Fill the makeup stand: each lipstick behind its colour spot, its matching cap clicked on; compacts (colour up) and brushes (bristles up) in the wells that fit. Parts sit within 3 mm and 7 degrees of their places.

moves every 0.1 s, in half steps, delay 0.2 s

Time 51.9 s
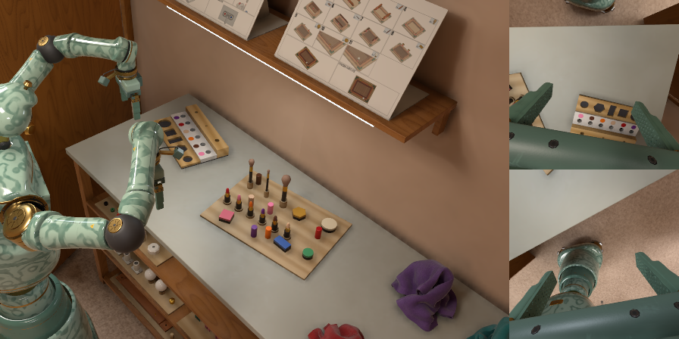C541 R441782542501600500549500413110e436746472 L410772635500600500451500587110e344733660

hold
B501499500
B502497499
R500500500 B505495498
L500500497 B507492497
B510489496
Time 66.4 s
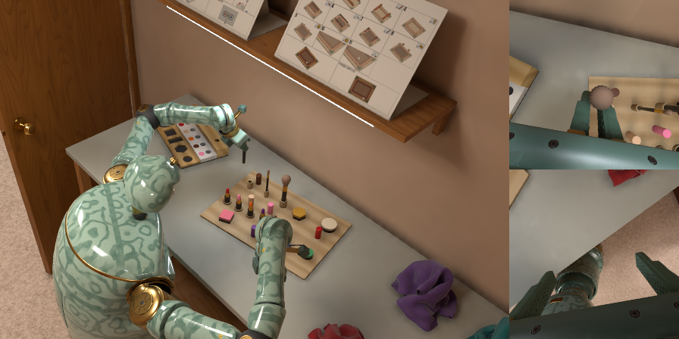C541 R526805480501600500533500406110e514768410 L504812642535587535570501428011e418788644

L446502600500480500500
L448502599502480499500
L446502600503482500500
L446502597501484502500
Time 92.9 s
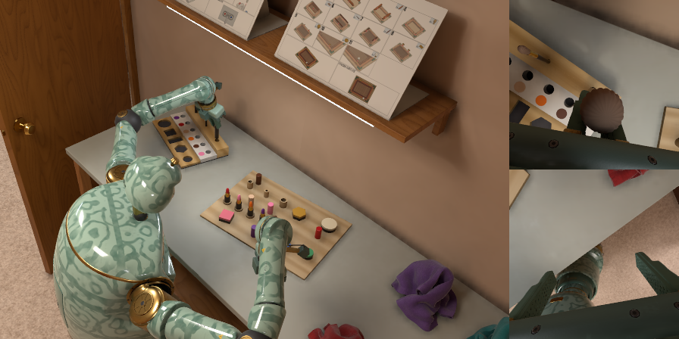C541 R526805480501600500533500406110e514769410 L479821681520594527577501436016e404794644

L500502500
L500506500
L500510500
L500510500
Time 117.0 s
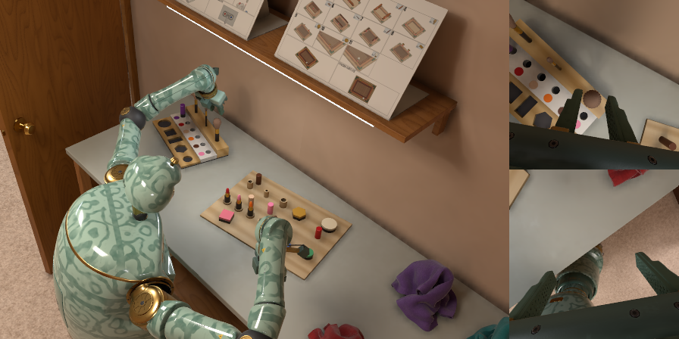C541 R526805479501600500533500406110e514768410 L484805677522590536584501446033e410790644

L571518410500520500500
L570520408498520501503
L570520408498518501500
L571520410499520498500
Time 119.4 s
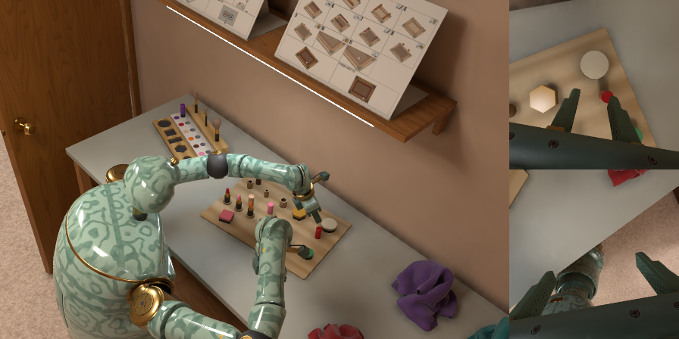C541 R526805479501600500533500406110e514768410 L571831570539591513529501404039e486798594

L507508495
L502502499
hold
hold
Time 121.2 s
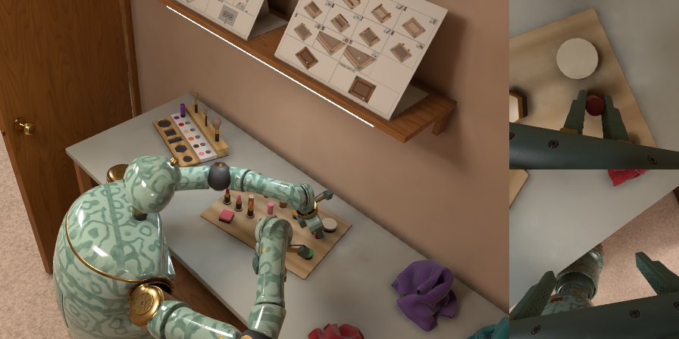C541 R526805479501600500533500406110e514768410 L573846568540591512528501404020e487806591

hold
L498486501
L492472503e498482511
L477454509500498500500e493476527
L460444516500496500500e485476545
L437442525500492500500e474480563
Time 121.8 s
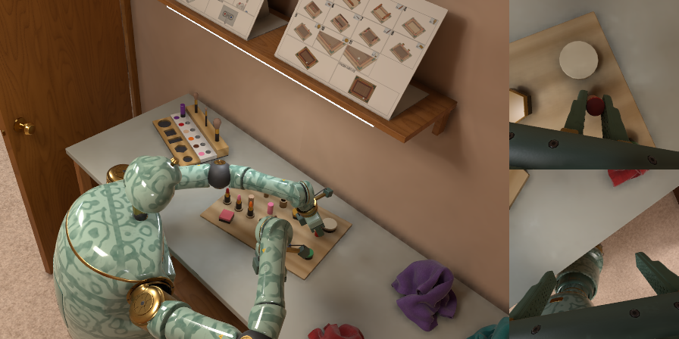C541 R526805479501600500533500406110e514768410 L572841568540591513529501404020e486803593

L417450532498490501500e464478577
L408452536498488501500
L405454539500486503500
L405458539502486503500
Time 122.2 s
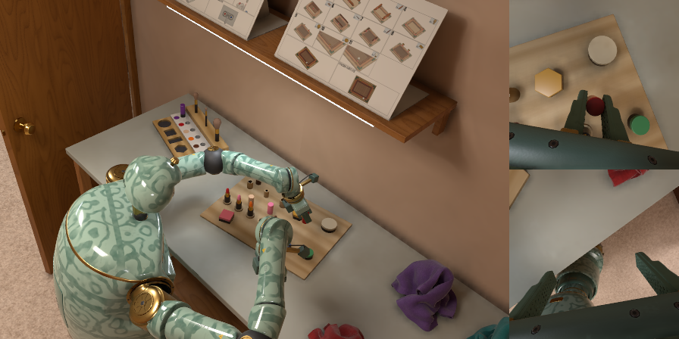C541 R526805480501600500533500406110e514769410 L554828575540590515536500407020e479798608

L403464540502484503500
L400478539500484503500
L397488542500482503500
L395498543500482503500
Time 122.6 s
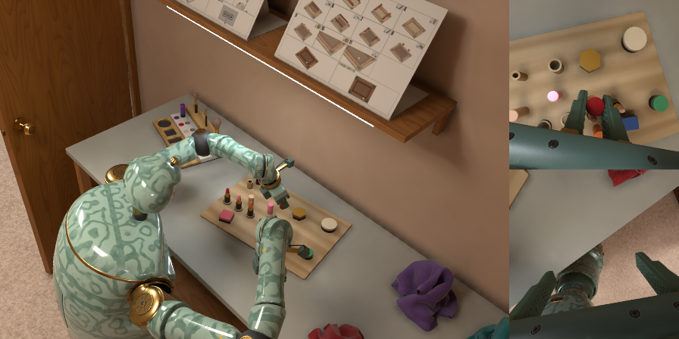C541 R526805479501600500533500406110e514769410 L537822582539590519545500411020e468791622

L394498541500480503500
L397500542500478503500
L400502539501478502500
L414508534501480502500
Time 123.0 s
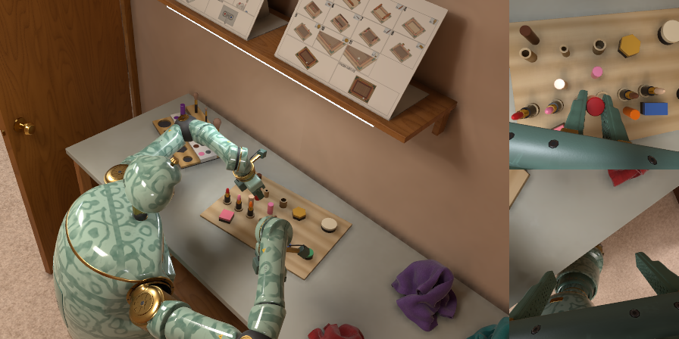C541 R526805479501600500533500406110e514769410 L515822590535590524556500417020e453786633

L431512527500484503500
L454516518500488503500
L475516510
L491510504500496500500
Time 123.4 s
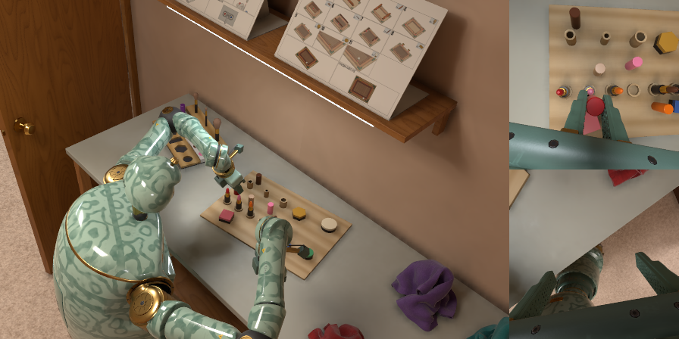C541 R526805480501600500533500406110e514769410 L501824595532590528565500424020e442784638

L496502501500498500500
hold
hold
L490500517
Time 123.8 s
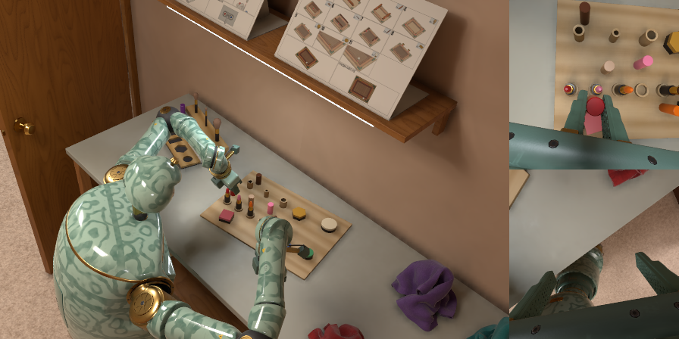C541 R526805479501600500533500406110e514768410 L499825596531591529567501425020e441785638

L483502534
L477502543
L479502540
L486504525
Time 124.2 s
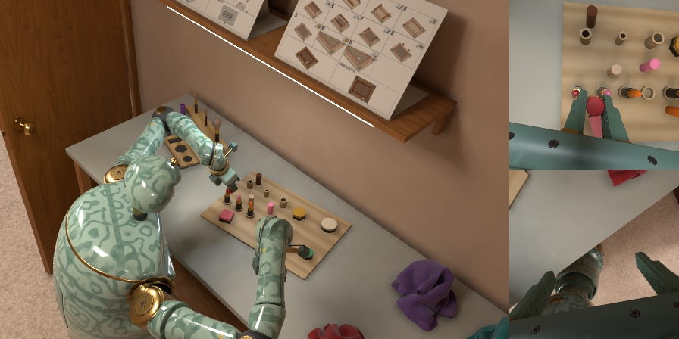C541 R526805480501600500533500406110e514768410 L497826602531591529566501425020e434787641

L492508513
L497518507
L498528504
L498538501
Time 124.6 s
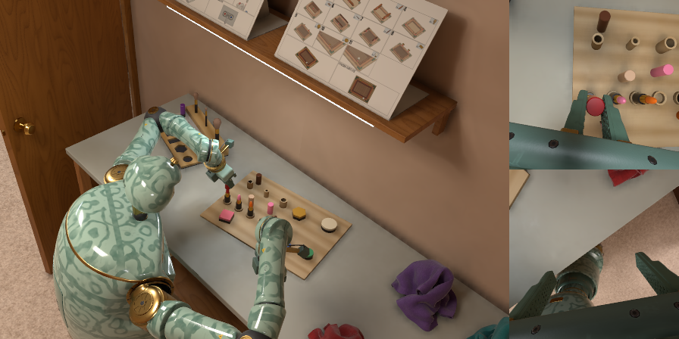C541 R526805479501600500533500406110e514768410 L495828605531591529567501425020e430789642

L497542500
L499542498
L500534500
L500526500
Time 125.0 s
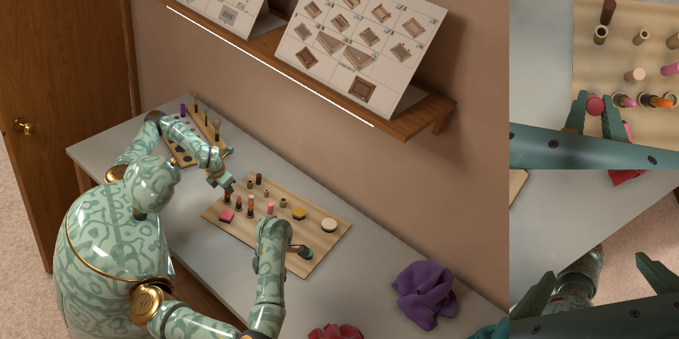C541 R526805479501600500533500406110e514768410 L494837606531591529567501425020e429794643

L497526500
L498528501
L498524501
L498508501
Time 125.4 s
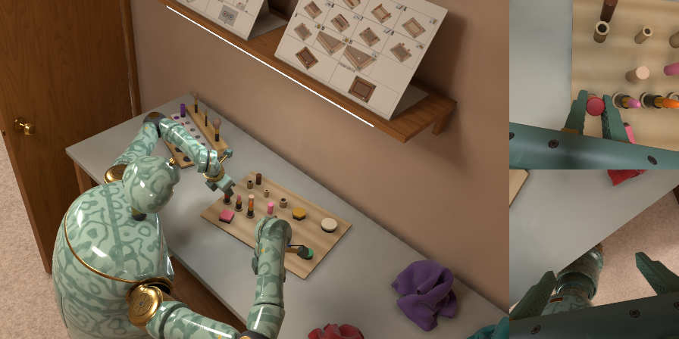C541 R525805479501600500533500406110e514768410 L494838606533590530567501425020e428795643

L498490501
L500462500
L499434498
L499420498
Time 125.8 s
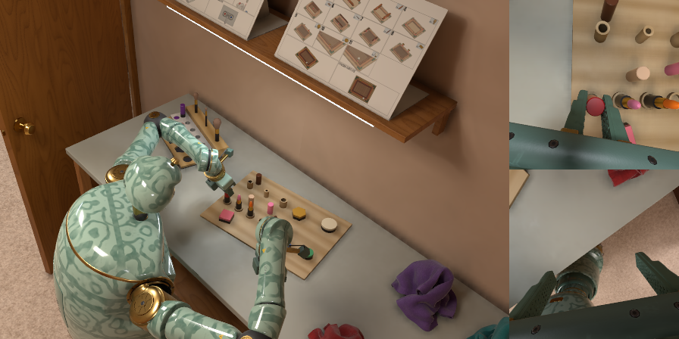C541 R526805480501600500533500406110e514769410 L494835606531591529567501425020e429793643

L498422501
L498436501
L499452498
L499474498
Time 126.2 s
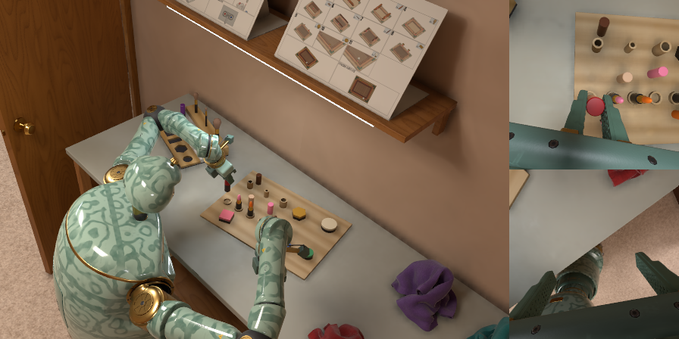C541 R526805480501600500533500406110e514768410 L494820606531591529567501425020e429785642

hold
hold
hold
hold
L495498513500498500500
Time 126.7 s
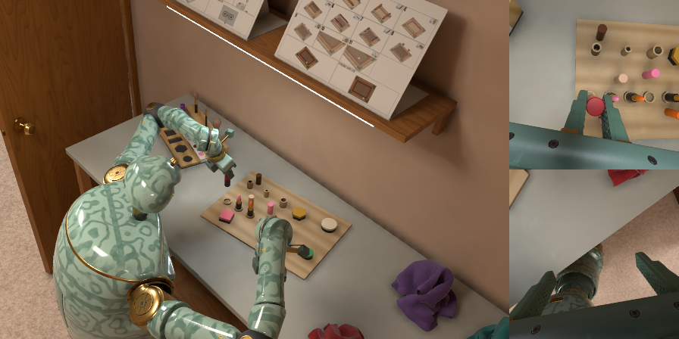C541 R526805479501600500533500406110e514768410 L494817606531591529567501425020e430783641

L490496531500494500500
L483492559500490500500
L476488583500488500500
L470486600502486499500
L468486606502486499500
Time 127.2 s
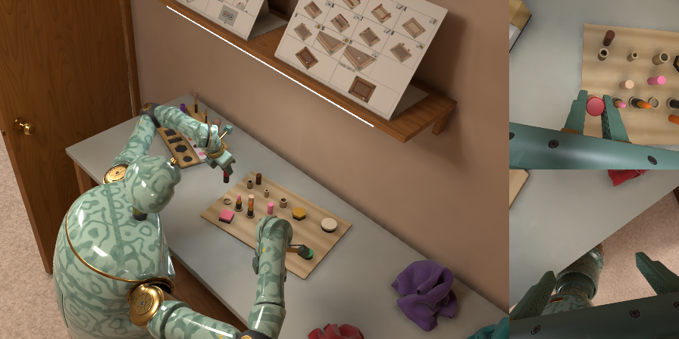C541 R526805479501600500533500406110e514768410 L492816614530591530570501429020e421786643

L466486608500486500500
L463484610500486500500
L462484608502488499500
L462484606502490499500
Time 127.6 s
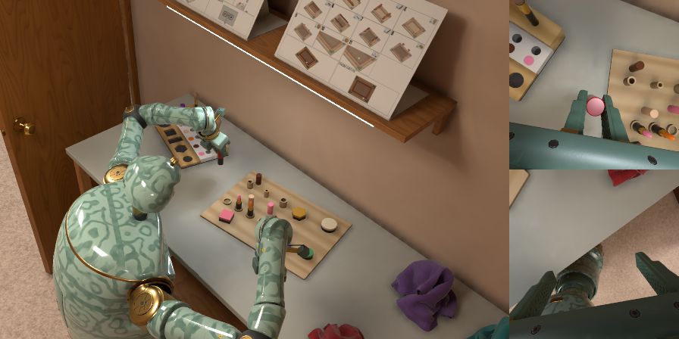C541 R526805479501600500533500406110e514768410 L485813637527591532577500436020e406789644

L461484607501492502500
L459486605501494502500
L458486606502494499500
L458488606502496499500
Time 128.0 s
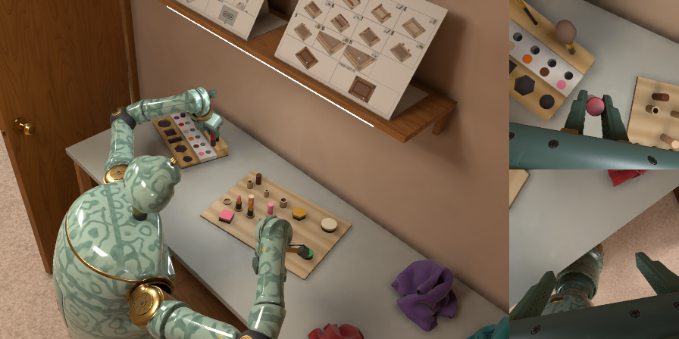C541 R526805479501600500533500406110e514768410 L475810661524591534581501441020e398791643

L455496606502496499500
L456510603
L453522600
L455530599
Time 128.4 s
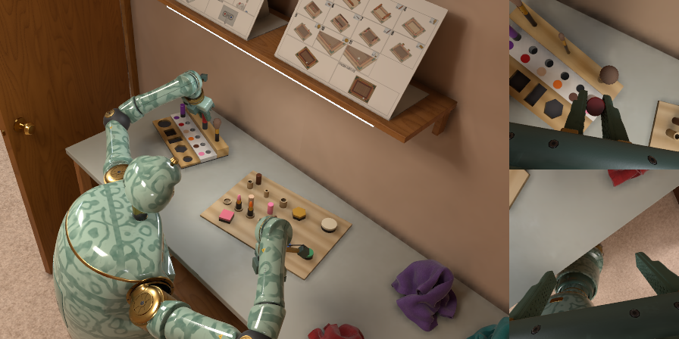C541 R526805479501600500533500406110e514768410 L467809681523591535583500444020e393792641

L454534597
L453536595
L453538590501502502500
L459540581
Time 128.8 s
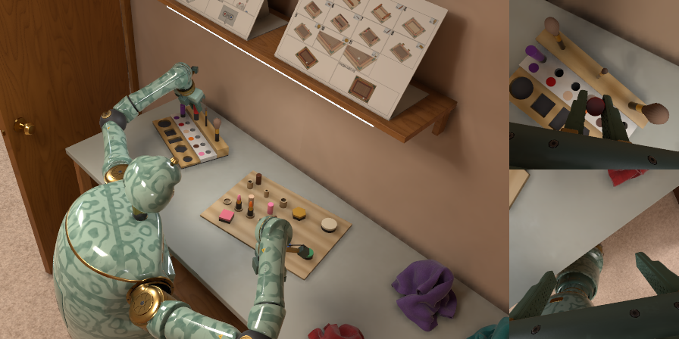C541 R526805480501600500533500406110e514768410 L456815701523591534583500444020e391793641

L472550557
L483556532
L494546512502502499500
L498530504502502499500
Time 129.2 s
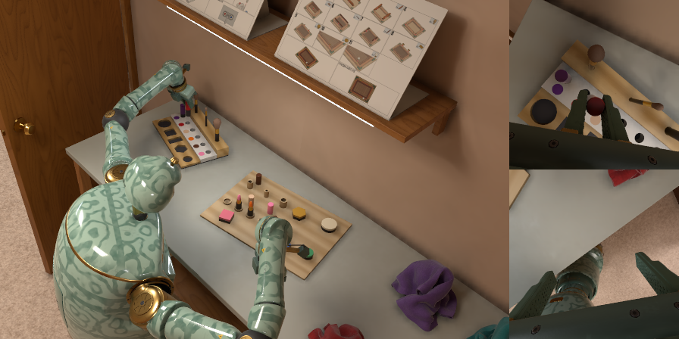C541 R526805480501600500533500406110e514768410 L448825715523591534582501443020e393793642

L500514500
hold
hold
hold
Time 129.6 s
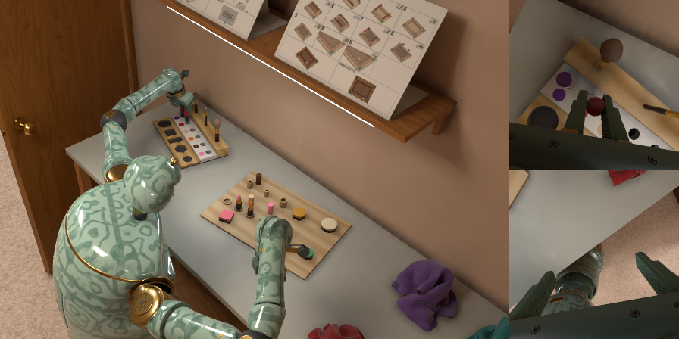C541 R526805480501600500533500406110e514768410 L448831716523591535582501442020e392794641

L502500499
hold
L500504500
L500506500
L499510498
L499510498
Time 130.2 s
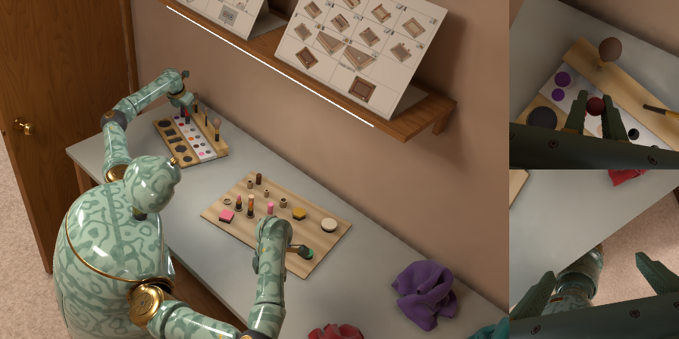C541 R526805480501600500533500406110e514768410 L448832716523591535582501442020e392794641

L499510498
L500510500
L500512500
L499512498
